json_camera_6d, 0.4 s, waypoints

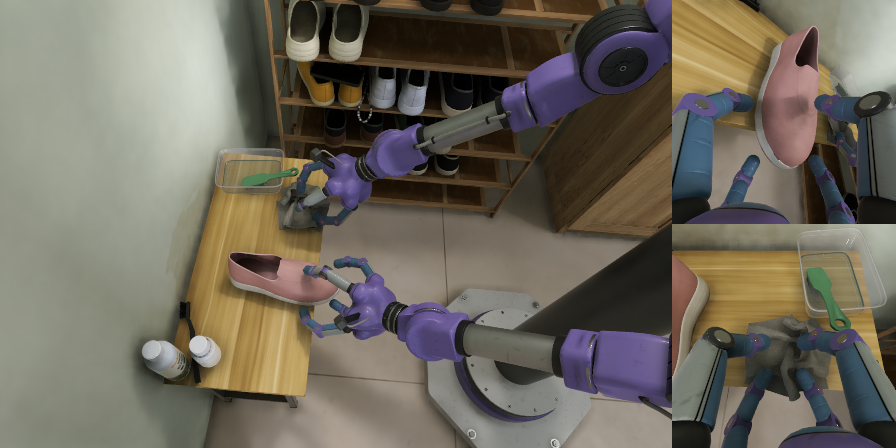R -63 -54 1039, -69 35 64, 54 -34 77, 56, tips 0 -38 179, 37 0 179, 0 37 179, -37 0 179. L -27 144 939, -74 -19 64, -40 -64 -65, 115, tips 0 67 179, 67 0 179, 0 -67 179, -67 0 179. Camera 918, 4 -49 -87
{"right": {"position": [-0.063, -0.054, 1.039], "rotation": [-0.483, -0.875, -0.044, 0.543, -0.339, 0.768], "gripper": 0.056, "thumb": [0.000, -0.038, 0.179], "index": [0.037, 0.000, 0.179], "middle": [0.000, 0.037, 0.179], "ring": [-0.037, 0.000, 0.179]}, "left": {"position": [-0.027, 0.144, 0.939], "rotation": [-0.538, 0.740, -0.403, -0.397, -0.645, -0.653], "gripper": 0.115, "thumb": [0.000, 0.067, 0.179], "index": [0.067, 0.000, 0.179], "middle": [0.000, -0.067, 0.179], "ring": [-0.067, 0.000, 0.179]}}

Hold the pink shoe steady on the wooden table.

{"right": {"position": [-0.062, -0.054, 1.041], "rotation": [-0.485, -0.874, -0.047, 0.542, -0.342, 0.767], "gripper": 0.050, "thumb": [0.000, -0.033, 0.179], "index": [0.032, 0.000, 0.179], "middle": [0.000, 0.032, 0.179], "ring": [-0.032, 0.000, 0.179]}, "left": {"position": [-0.027, 0.145, 0.939], "rotation": [-0.538, 0.740, -0.403, -0.399, -0.645, -0.652], "gripper": 0.102, "thumb": [0.000, 0.056, 0.179], "index": [0.056, 0.000, 0.179], "middle": [0.000, -0.056, 0.179], "ring": [-0.056, 0.000, 0.179]}}
